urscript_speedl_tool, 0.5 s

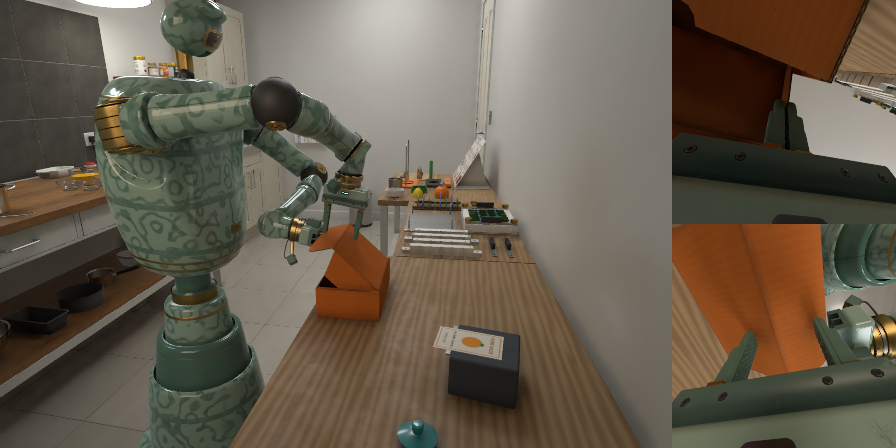R 3 322 1036, -17 98 5, -96 -18 22, 69. L 14 378 1109, 96 23 -14, 11 13 98, 2. Base. Camera 500, -1 28 96, 100 3 0

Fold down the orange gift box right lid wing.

speedl(in_tool([-0.001, -0.002, 0.005, -0.04, 0.02, -0.01]), a=5) # right
rq_move(94) # right
speedl(in_tool([0.000, 0.000, 0.001, 0.00, 0.01, -0.01]), a=5) # left
rq_move(158) # left
set_base([0.000, 0.000, 0.000])
